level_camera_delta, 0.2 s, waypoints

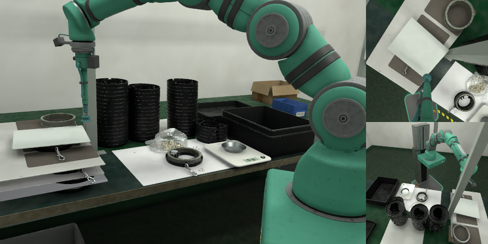R -280 297 964, 1 100 0, 27 0 96, 40. Camera 467, 1 28 96, 100 -5 0

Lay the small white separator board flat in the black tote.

R463507494500500501500
